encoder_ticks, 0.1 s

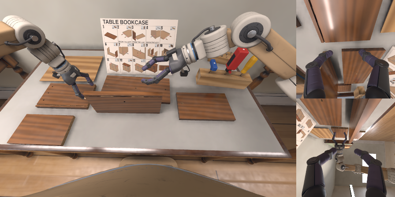R joints 74 27 -59 96 -60 11 -23, 418 15 234, 0 85 -52, -100 0 0, 46, tips 0 -32 146, 0 31 146. L joints 94 41 -103 73 -70 16 -57, 470 311 68, 2 -24 -97, 100 -2 3, 69, tips 0 43 146, 0 -42 146. Torso joints 462. Base. Head 1 55. Camera 98 1 540, 56 1 -83, 1 -100 0
2893,2359,1372,3145,1363,2176,1781,46,0,-32,146,0,31,146,3122,2510,877,2881,1246,2229,1401,69,0,43,146,0,-42,146,462,0,0,2048,2054,2678

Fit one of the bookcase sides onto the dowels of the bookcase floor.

2893,2360,1372,3146,1363,2177,1781,47,0,-32,146,0,31,146,3092,2468,867,2813,1263,2254,1380,69,0,43,146,0,-43,146,462,0,0,2048,2054,2678
